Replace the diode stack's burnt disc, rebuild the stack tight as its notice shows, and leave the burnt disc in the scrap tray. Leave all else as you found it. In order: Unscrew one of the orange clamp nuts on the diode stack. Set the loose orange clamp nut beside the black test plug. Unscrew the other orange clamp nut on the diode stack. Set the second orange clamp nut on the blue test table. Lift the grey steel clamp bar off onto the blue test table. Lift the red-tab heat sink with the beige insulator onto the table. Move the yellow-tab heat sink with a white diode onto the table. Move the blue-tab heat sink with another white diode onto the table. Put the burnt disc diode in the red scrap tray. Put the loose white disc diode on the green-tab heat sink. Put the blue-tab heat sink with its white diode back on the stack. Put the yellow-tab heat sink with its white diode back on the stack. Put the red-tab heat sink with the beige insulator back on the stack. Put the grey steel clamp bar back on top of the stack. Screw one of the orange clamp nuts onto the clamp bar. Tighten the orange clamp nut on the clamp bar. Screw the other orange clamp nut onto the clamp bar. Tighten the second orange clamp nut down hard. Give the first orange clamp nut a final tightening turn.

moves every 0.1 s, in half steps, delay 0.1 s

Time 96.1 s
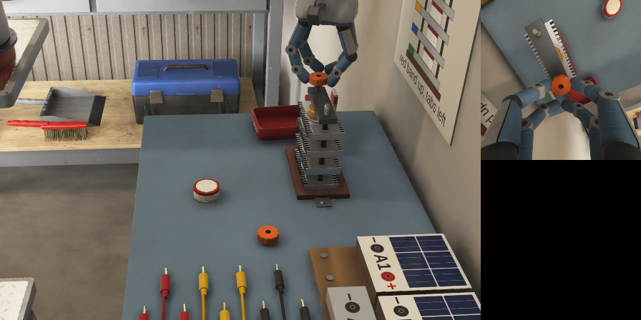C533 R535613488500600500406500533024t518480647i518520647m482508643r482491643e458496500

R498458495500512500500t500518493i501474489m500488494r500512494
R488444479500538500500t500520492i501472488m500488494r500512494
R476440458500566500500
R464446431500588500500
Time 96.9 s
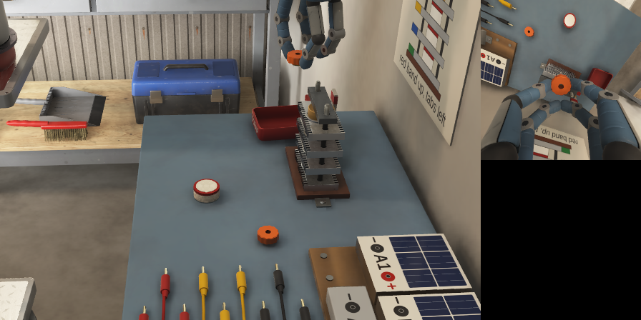C533 R525598470501600500459500591023t518481647i518520647m482505642r482494642e446487492

R458564422499604503500
R467582438500604500500
R475596450500604500500
R483604464500602500500
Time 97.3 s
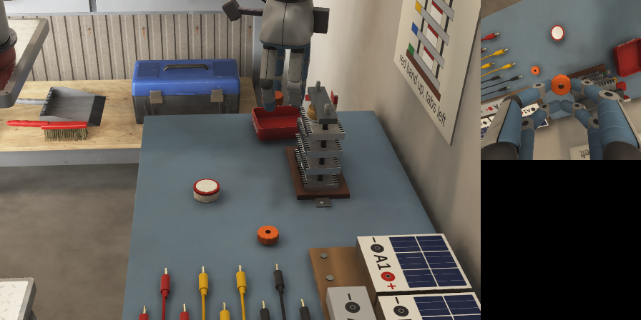C533 R517610454500600501532499595023t518481647i518520647m482505642r482494642e447490483

R486608474500602500500
R491608484500602500500
R495608489500600500500
R498596495500580500500
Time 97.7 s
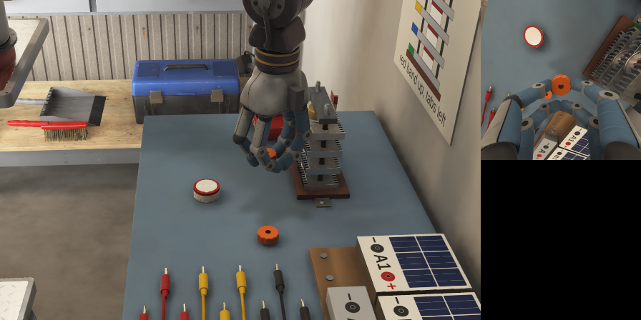C533 R513632448500600501587500549023t518481647i518520647m482505642r482494642e455501476

R498580496500556500500
R499558498499528498500
R500538500
R500518500
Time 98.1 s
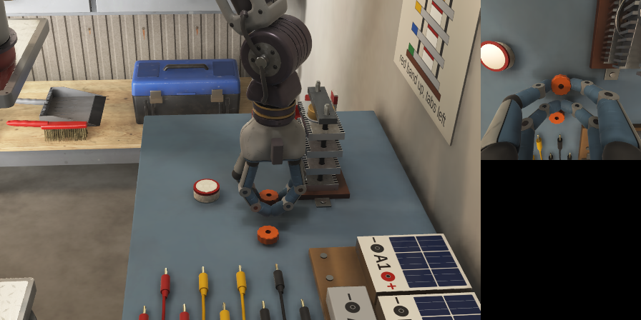C533 R513650447500600500600500508023t518481647i518520647m482505642r482494642e462511472

R501506502500500500500
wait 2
R500502500t500515494i500479492m500492496r500508496
Rt500505499i500493498m500497499r500503499
Rt500499500i500500501m500501500r500499500
Ri500501500
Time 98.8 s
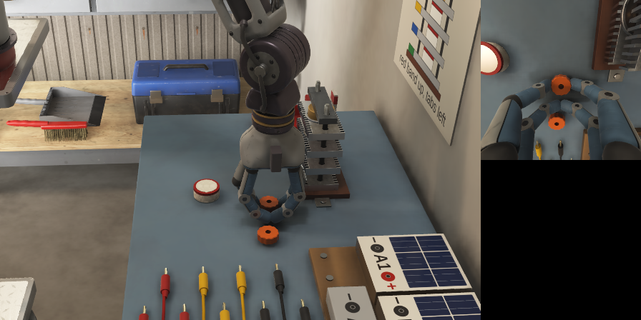C533 R513652447500600500600500507024t518481647i518521647m482506642r482493642e463513471

Rt500499500m500501500r500499500
R498500501t500499500i500501500m500501500
R498480501t500497500i500502500m500503500r500497500
R500456500t500493500i500506500m500511502r500489502
R501424502t500492500i500508500m500517503r500484503
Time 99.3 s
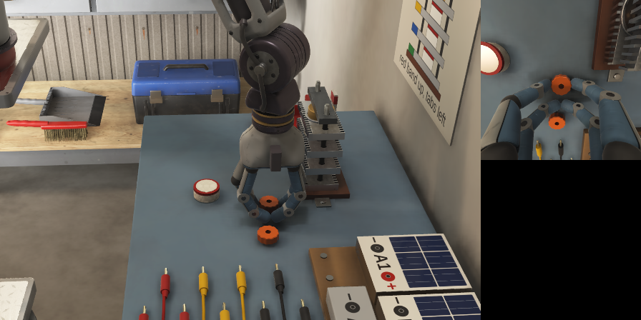C533 R513651447500600500600500507029t518478647i518523647m482508642r482491642e462512472

R504404505t500495500i500505500m500516503r500485503
R508394512i500501499m500511502r500490502
R513396518t500501500r500494502
R521398528i500499500m500503501r500497501
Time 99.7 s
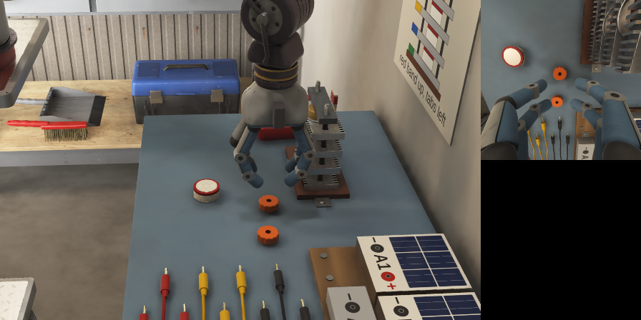C533 R514632448501600500600499507042t518471647i518529647m482524646r482476646e455501476

R530404537
R539418552r500499500
R547434564m500501500
R556460575
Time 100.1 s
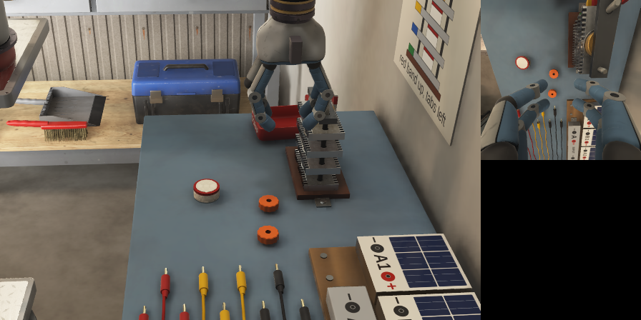C533 R520612456500600500600500507040t518472647i518528647m482527646r482473647e450492484

R560484578
R553508568
R538522551
R521540528
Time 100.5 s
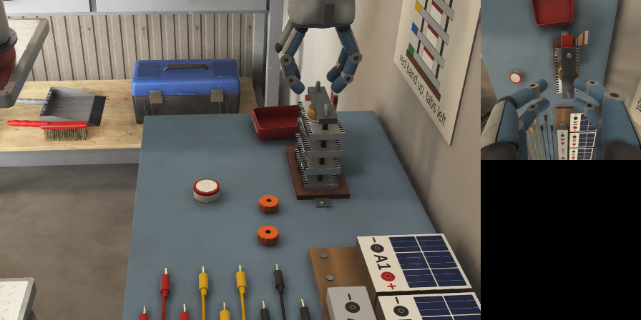C533 R531608471500600500600500507040t518472647i518528647m482528646r482472647e454494492

R507548510
R500544500
R499532498
R500518500
